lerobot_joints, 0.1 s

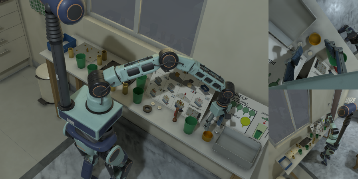R joints 45 63 -26 59 26 63 -129, 384 -544 119, -1 1 -100, -86 50 1, 82. Torso joints 400. Base. Camera -731 -645 1308, 63 36 -69, 55 -83 6
{"j1.pos": 44.6, "j2.pos": 63.1, "j3.pos": -25.9, "j4.pos": 59.0, "j5.pos": 25.7, "j6.pos": 63.4, "j7.pos": -129.2, "grip.pos": 59, "t1.pos": 400.3, "forward.pos": 0.0, "left.pos": 0.0, "turn_left.pos": 0.0}

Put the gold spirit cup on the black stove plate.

{"j1.pos": 44.2, "j2.pos": 62.6, "j3.pos": -26.0, "j4.pos": 60.2, "j5.pos": 25.7, "j6.pos": 62.2, "j7.pos": -129.3, "grip.pos": 59, "t1.pos": 400.3, "forward.pos": 0.0, "left.pos": 0.1, "turn_left.pos": 0.0}
